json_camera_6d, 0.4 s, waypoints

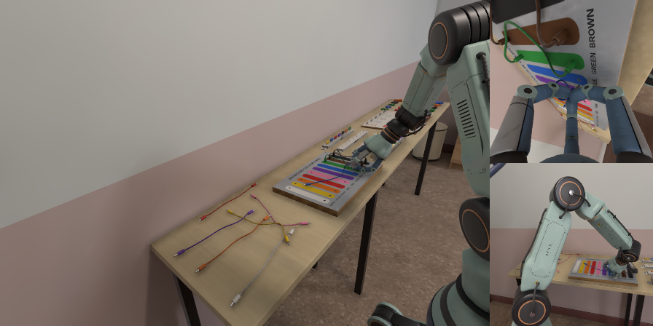R 408 18 926, -52 68 51, 5 62 -78, 2, tips 0 -10 134, 4 3 130, -10 7 134. Base. Camera 495, -9 -90 -42
{"arm": {"position": [0.408, 0.018, 0.926], "rotation": [0.852, 0.382, 0.357, 0.047, 0.624, -0.780], "gripper": 0.002, "thumb": [0.000, -0.010, 0.134], "index": [0.004, 0.003, 0.130], "middle": [-0.010, 0.007, 0.134]}, "base": [0.000, 0.000, 0.000]}

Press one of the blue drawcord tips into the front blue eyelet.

{"arm": {"position": [0.407, 0.028, 0.929], "rotation": [0.874, 0.323, 0.362, 0.064, 0.662, -0.747], "gripper": 0.000, "thumb": [0.000, -0.002, 0.129], "index": [0.002, 0.001, 0.129], "middle": [-0.002, -0.001, 0.126]}, "base": [0.000, 0.000, 0.000]}
